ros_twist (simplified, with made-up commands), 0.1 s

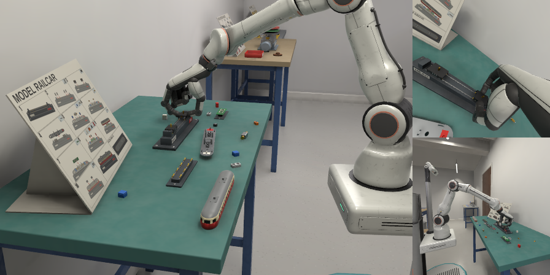R 654 -260 34, 0 -1 -100, 98 -18 0, 11, tips 24 43 154, 25 88 156, 9 64 89, -14 61 79, -31 60 72. Base. Camera 486 1193 485, 6 -94 -34, -100 -6 0

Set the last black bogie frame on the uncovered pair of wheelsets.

twist: {linear: {x: -0.001, y: 0.000, z: -0.007}, angular: {x: 0.00, y: 0.00, z: 0.00}}
gripper: {position: 0.000}
thumb: {thumb_x: 0.000, thumb_y: 0.000, thumb_z: 0.000}
index: {index_x: 0.000, index_y: 0.000, index_z: 0.000}
middle: {middle_x: 0.000, middle_y: 0.000, middle_z: 0.000}
ring: {ring_x: 0.000, ring_y: 0.000, ring_z: 0.000}
little: {little_x: 0.000, little_y: 0.000, little_z: 0.000}
cmd_vel: {linear: {x: 0.000, y: 0.000}, angular: {z: 0.00}}
